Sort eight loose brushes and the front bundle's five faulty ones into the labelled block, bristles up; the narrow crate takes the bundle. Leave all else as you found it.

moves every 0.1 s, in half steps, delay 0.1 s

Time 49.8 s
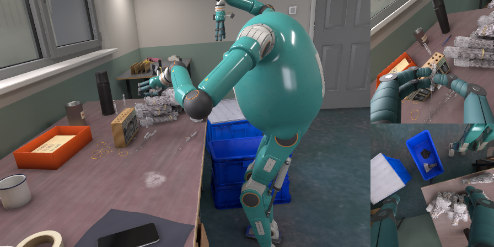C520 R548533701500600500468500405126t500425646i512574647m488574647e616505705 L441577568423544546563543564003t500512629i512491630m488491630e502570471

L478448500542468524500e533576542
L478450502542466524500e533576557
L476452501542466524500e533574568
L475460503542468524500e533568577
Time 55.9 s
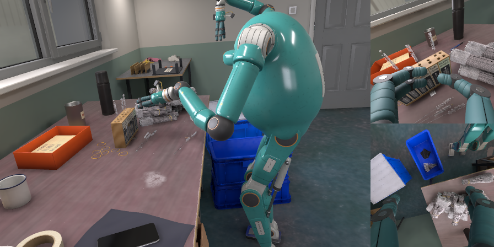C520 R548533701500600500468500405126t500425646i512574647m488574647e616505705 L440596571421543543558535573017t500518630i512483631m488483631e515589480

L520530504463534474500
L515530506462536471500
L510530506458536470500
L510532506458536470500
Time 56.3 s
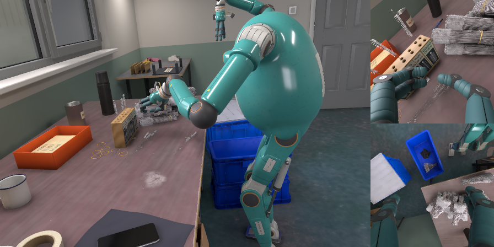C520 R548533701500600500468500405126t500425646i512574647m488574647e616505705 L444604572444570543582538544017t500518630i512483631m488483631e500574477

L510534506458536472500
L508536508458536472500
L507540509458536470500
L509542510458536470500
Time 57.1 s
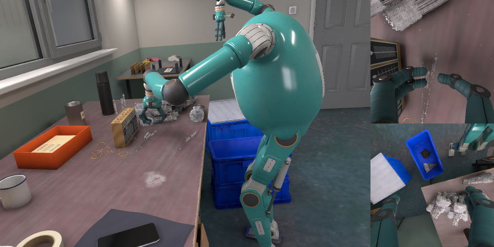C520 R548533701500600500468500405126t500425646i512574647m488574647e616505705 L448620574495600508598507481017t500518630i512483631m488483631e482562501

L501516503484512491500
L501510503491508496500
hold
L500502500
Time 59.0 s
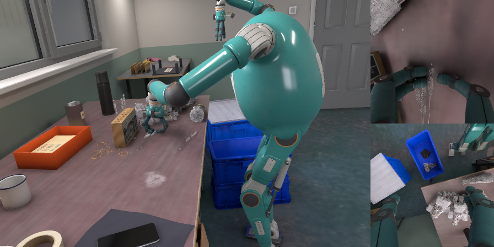C520 R548533701500600500468500405126t500425646i512574647m488574647e616505705 L449633577488599504596513476011t500514629i512486631m488486631e483567506

Lt500497501i500506499m500505500
Li500506500m500505500
Lt500502501i500501500m500501500
Lt500500499i500501498m500501498
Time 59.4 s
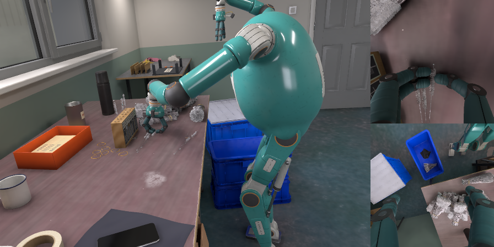C520 R548533701500600500468500405126t500425646i512574647m488574647e616505705 L448632577488599504596513476005t500513629i512490632m488490631e483567506

Lt500497497i500503497m500503497
Lt500495497i500504497m500504497
Lt500496499m500503499
Lt500498500i500503499
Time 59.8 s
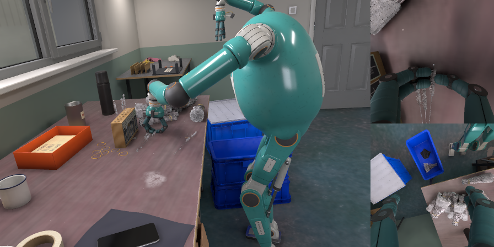C520 R548533701500600500468500405126t500425646i512574647m488574647e616505705 L448633577487599504596513476004t500512628i512490630m488490629e483567506

hold
Lt500499500i500502500m500502500
L501498498
L501480498
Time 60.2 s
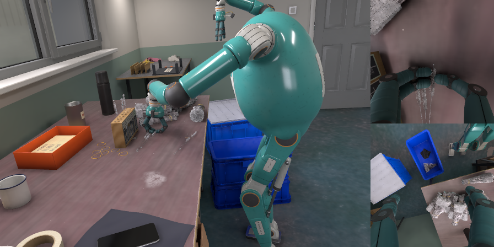C520 R548533701500600500468500405126t500425646i512574647m488574647e616505705 L448633576487599504596513476005t500512628i512490630m488490630e483567506

L500460500
L497444503507496505500t500497498i500502499m500502499
L497440503514490508500t500496498i500503499m500502499
L495434502524480514500m500503499e502486453
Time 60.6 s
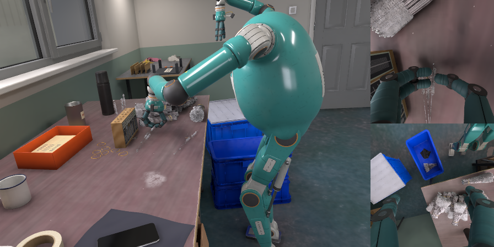C520 R548533701500600500468500405126t500425646i512574647m488574647e616505705 L448622577484598508596517480004t500512629i512491630m488491630e482564502

L491426505535472521500t500495498i500504499
L490420509542470524500t500495497i500504498m500504499
L490416509546468525500t500494497i500505498
L490416509545466527500t500493496m500505498
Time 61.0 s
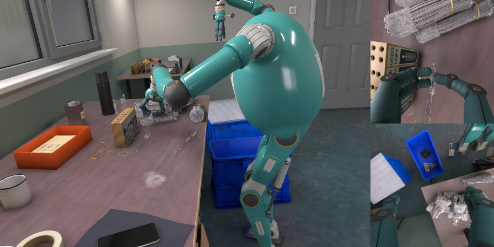C520 R548533701500600500468500405126t500425646i512574647m488574647e616505705 L445605579463588530593536509003t500512629i512491631m488491631e485563491

L489418511545466527500
L487420510545468527500
L489420511545468527500
L489424511545466527500e522536505
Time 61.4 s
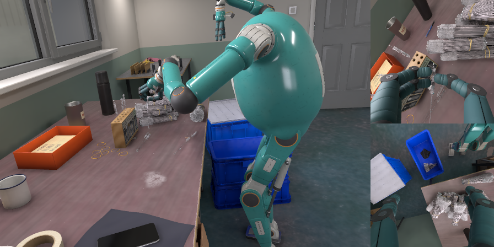C520 R548533701500600500468500405126t500425646i512574647m488574647e616505705 L442586582437565543577545545003t500512629i512491631m488491631e491569486

L488430513546466525500
L488432513545468527500
L488436514543468526500
L488440514545466527500e527554556
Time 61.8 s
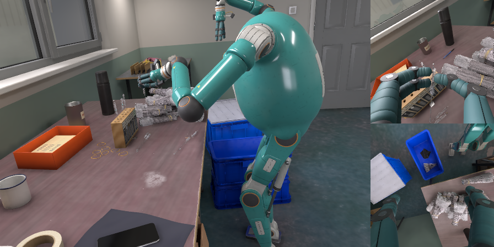C520 R548533701500600500468500405126t500425646i512574647m488574647e616505705 L439570585417536542554538575003t500512629i512491631m488491631e496579493

L485446515545466527500e526550563
L484452517545466527500e529548571
L482458517542466528500e530540575
L479468515538470524500e524530568
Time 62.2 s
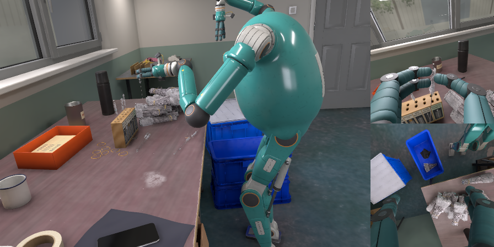C520 R548533701500600500468500405126t500425646i512574647m488574647e616505705 L435559588404506526526517595003t500512629i512491631m488491631e502589508

L474478511533476520500e517518559
L470490509524482516500e508508542
L474498506515488511500
L484502502508494506500
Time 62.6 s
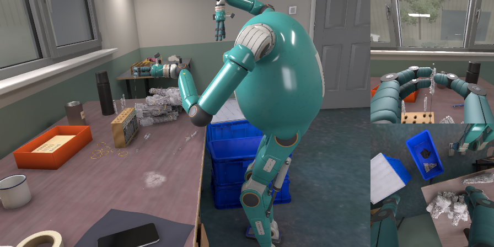C520 R548533701500600500468500405126t500425646i512574647m488574647e616505705 L429556590401491511511501599003t500512629i512491631m488491631e504592517

hold
hold
L500500500
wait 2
L485502500
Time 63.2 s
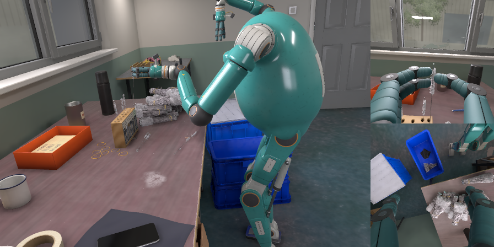C520 R548533701500600500468500405126t500425646i512574647m488574647e616505705 L428556590401490511511500599003t500512629i512491631m488491631e504592518

L470504500
L462504502499498502500
L464504503
L476508501
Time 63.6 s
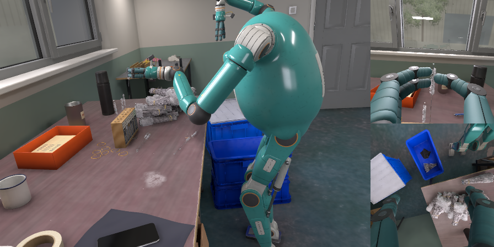C520 R548533701500600500468500405126t500425646i512574647m488574647e616505705 L421557590401489510510500600003t500512629i512491631m488491631e502590519

L489510500e494496493
L496510498
L498510499
L499514502
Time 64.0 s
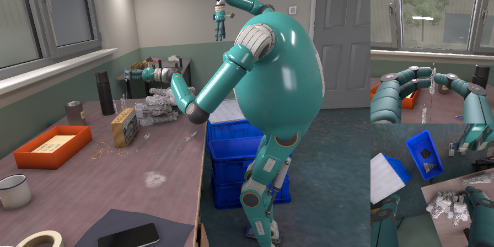C520 R548533701500600500468500405126t500425646i512574647m488574647e616505705 L420559590401489510510500600003t500512629i512491631m488491631e501590518

L499514502
hold
hold
hold
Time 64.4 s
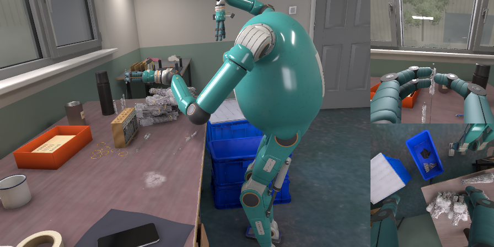C520 R548533701500600500468500405126t500425646i512574647m488574647e616505705 L420560590401489510510500600003t500512629i512491631m488491631e502590518

L497516501499500497500
L496532500e516514502
L494542500499502497500e529522508
L494546500500500496500e526518506
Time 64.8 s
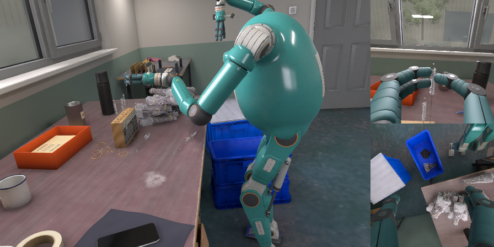C520 R548533701500600500468500405126t500425646i512574647m488574647e616505705 L419566590401491510510501599003t500512629i512491631m488491631e505593519

L493546501500500496500e516512502
L493548501e521514507
L491548501500500496500e528518511
L494546500500500496500e523514512
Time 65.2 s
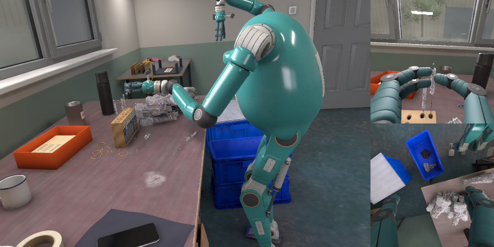C520 R548533701500600500468500405126t500425646i512574647m488574647e616505705 L417576590401493510510501599003t500512629i512491631m488491631e510596521

L496546500500500496500e526514511
L497542501e529516514
L498532499e520512510
L500524500499500497500t500495496i500504498m500503498
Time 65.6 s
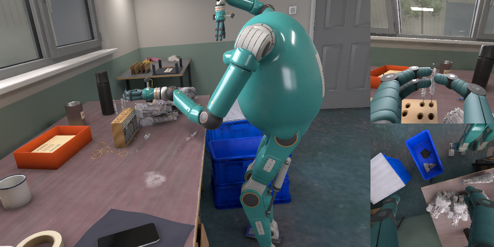C520 R548533701500600500468500405126t500425646i512574647m488574647e616505705 L416585590401495510510500599003t500512629i512491631m488491631e515599523

Lt500498499i500501500m500501500
L503502499500500500500t500501500i500499500m500499500
Lt500502500i500498500m500498500
Lt500504500i500496500m500496500
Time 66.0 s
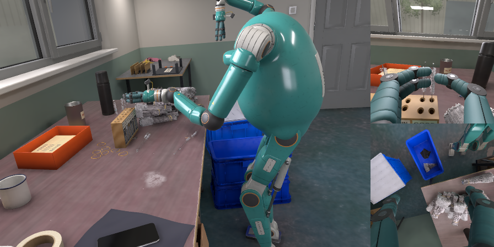C520 R548533701500600500468500405126t500425646i512574647m488574647e616505705 L417587590401496510510500599005t500513629i512490631m488491631e516599523

Lt500505500i500493500m500493500
hold
hold
hold
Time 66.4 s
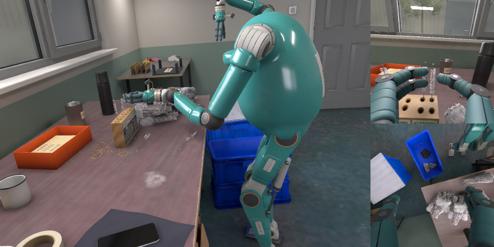C520 R548533701500600500468500405126t500425646i512574647m488574647e616505705 L417586590401496510510501599016t500517629i512484631m488484631e516599523

L518498499
L536496496
L547498491498502499500
L545500486495504496500
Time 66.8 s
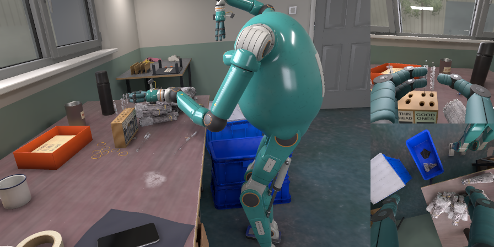C520 R548533701500600500468500405126t500425646i512574647m488574647e616505705 L423586589401496511511501599017t500518629i512484631m488484631e520602521

L535504482487510490500e512506455
L528506479478518485500
L523508475470526479500
L525512471467530475500
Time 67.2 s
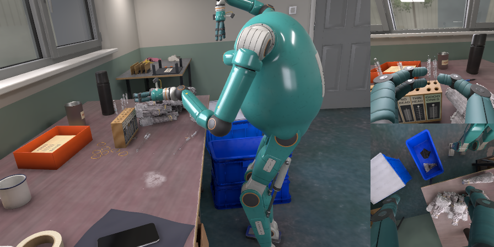C520 R548533701500600500468500405126t500425646i512574647m488574647e616505705 L430588585403510523524514596017t500518629i512484631m488484631e520601509

L525514471466530477500e459462410
L524518473467530475500
L521522474465530475500
L520526473465532475500
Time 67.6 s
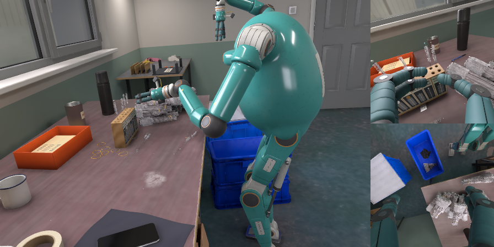C520 R548533701500600500468500405126t500425646i512574647m488574647e616505705 L436592579414535538549530582017t500518629i512484631m488484631e512592491

L517530475466530473500
L514530477466530473500
L510530480462532471500
L507532483460534471500
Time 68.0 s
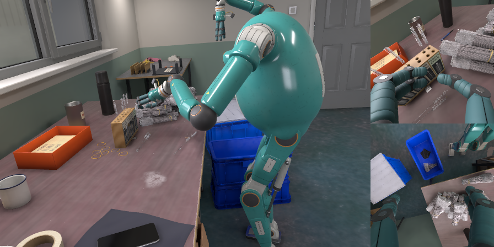C520 R548533701500600500468500405126t500425646i512574647m488574647e616505705 L439599574433561543572537559017t500518629i512484631m488484631e502578480

L506534485460536471500e445424492
L506538485461536469500e448434506
L503540486459536468500
L503544488459536468500
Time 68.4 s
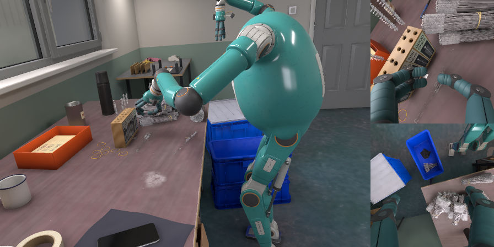C520 R548533701500600500468500405126t500425646i512574647m488574647e616505705 L441608570461585535591531526017t500518629i512483631m488484631e491564481

L502542490460536471500
L504546491460534471500
L501544492461532473500
L501538492467528475500
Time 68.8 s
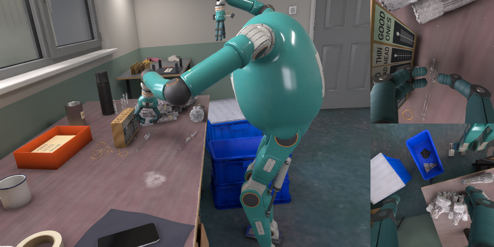C520 R548533701500600500468500405126t500425646i512574647m488574647e616505705 L442618568488598515599513495017t500518629i512483631m488484631e483560493

L500528494475522483500
L502520496483516489500
L501514498490510494500
L501508498493504495500
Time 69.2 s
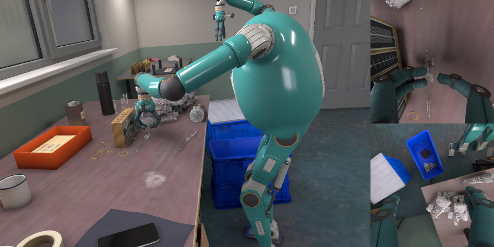C520 R548533701500600500468500405126t500425646i512574647m488574647e616505705 L443622566499600502598501481017t500518629i512483631m488484631e480559501

L500504500496502498500
hold
L500500500500500500500
hold
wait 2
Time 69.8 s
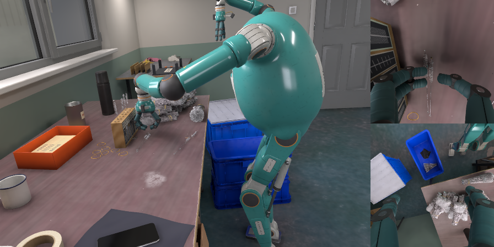C520 R548533701500600500468500405126t500425646i512574647m488574647e616505705 L443623566500600500598500480017t500518629i512483631m488484631e480559502

L502510496501498507500
L503520493503498514500
L505528489503498523500
L505532489506496526500
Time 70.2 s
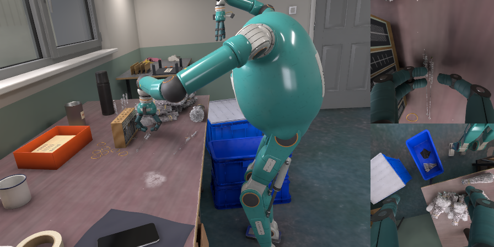C520 R548533701500600500468500405126t500425646i512574647m488574647e616505705 L443626565490600501598510482017t500518629i512483631m488484631e482561498

L506528492504498521500
L504520495502498512500
L501516498
L500516500
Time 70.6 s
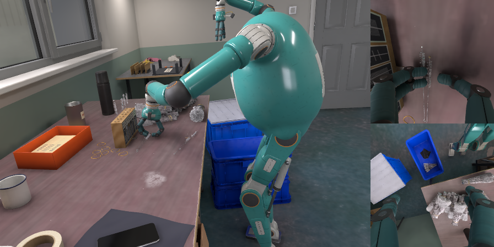C520 R548533701500600500468500405126t500425646i512574647m488574647e616505705 L444631564480598503597521484017t500518629i512483631m488484631e485564494

L500510500
hold
L503506499499502497500
L505506498500504494500t500501501
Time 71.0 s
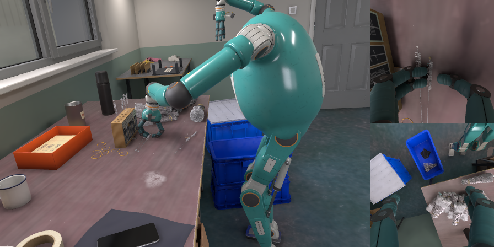C520 R548533701500600500468500405126t500425646i512574647m488574647e616505705 L444632564481598503597520483015t500517628i512484631m488484631e485564494

L508506497499506491500
L510506496497508492500t500502502
L515506495499508493500
L515504495499506493500t500503503
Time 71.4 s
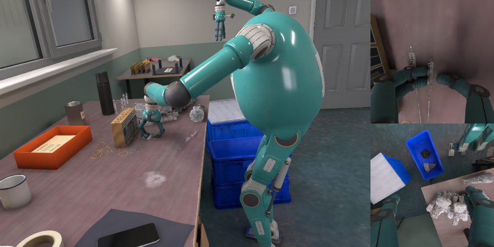C520 R548533701500600500468500405126t500425646i512574647m488574647e616505705 L446633563486599503597514478014t500515628i512484631m488484631e484564494

Lt500504503
hold
Lt500505504
Lt500497502i500506500m500505500
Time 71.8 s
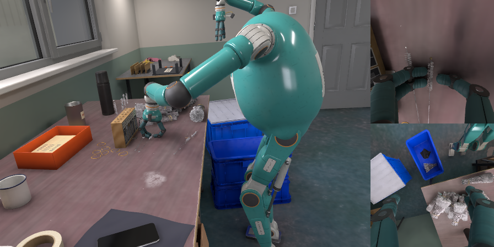C520 R548533701500600500468500405126t500425646i512574647m488574647e616505705 L447633563488599503597512477015t500516628i512484631m488484631e484564494

Lt500497501
Lt500497501m500505500
Lt500497501i500506500m500505500
Lt500502501i500506500m500505500
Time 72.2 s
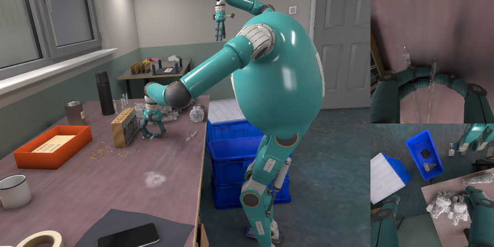C520 R548533701500600500468500405126t500425646i512574647m488574647e616505705 L447633563488599503597512477005t500512629i512490632m488489631e484564494

Lt500501500i500501499m500501499
Lt500499498i500502497m500502498
Lt500495497i500503496m500503497
L501504498
Lt500495498i500505498m500504498
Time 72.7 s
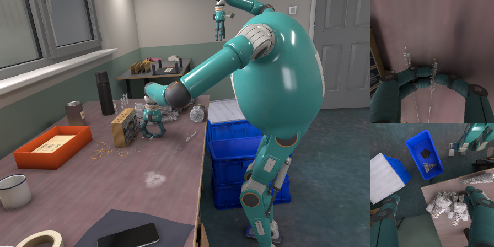C520 R548533701500600500468500405126t500425646i512574647m488574647e616505705 L447633563488599503597512477004t500512627i512491630m488490630e484564494

hold
hold
L500482500m500505498
L500460500
L496444498507496505500
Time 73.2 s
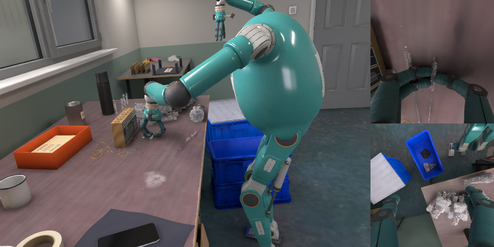C520 R548533701500600500468500405126t500425646i512574647m488574647e616505705 L447629563488599503597512477004t500513628i512492630m488491630e484562494

L495440496514490508500t500494497
L493436495526482515500e512478444
L490428494537474522500
L489424491542470524500
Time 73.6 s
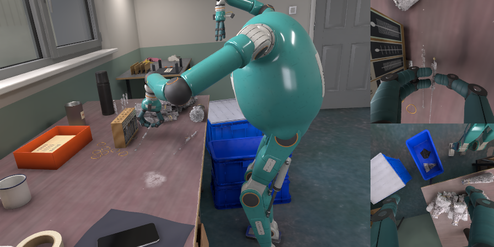C520 R548533701500600500468500405126t500425646i512574647m488574647e616505705 L445615562475595518596526493003t500512629i512492630m488491630e487558482

L488420493544468525500
L488420493545466527500
L488420493545466527500
L487422495545468527500
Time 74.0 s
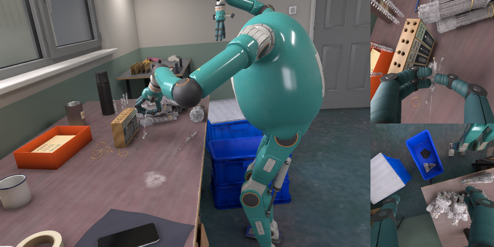C520 R548533701500600500468500405126t500425646i512574647m488574647e616505705 L442597561450578538587541528003t500512629i512492630m488491630e495558469

L485424494545468527500
L485428494545466527500
L486432497545466527500e537552500
L486438497543466526500
